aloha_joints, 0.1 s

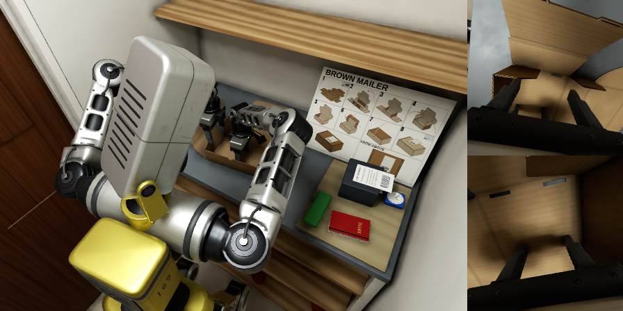R joints 106 2 -128 71 -59 62 146, 498 -11 15, 0 1 -100, -100 0 0, 65. L joints 117 19 -127 85 -64 64 142, 511 100 92, 9 -1 -100, 100 -3 9, 82. Torso joints 378. Base. Camera -193 -334 838, 60 32 -73, 41 -91 -5
[2.037, 0.329, -2.215, 1.482, -1.124, 1.118, 2.475, 0.75, 1.844, 0.035, -2.241, 1.244, -1.038, 1.074, 2.551, 0.59, 0.378, 0.000, 0.000, 0.000]

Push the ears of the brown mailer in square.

[2.011, 0.315, -2.222, 1.450, -1.143, 1.099, 2.459, 0.75, 1.829, 0.031, -2.249, 1.240, -1.044, 1.061, 2.551, 0.59, 0.377, 0.000, 0.000, 0.000]
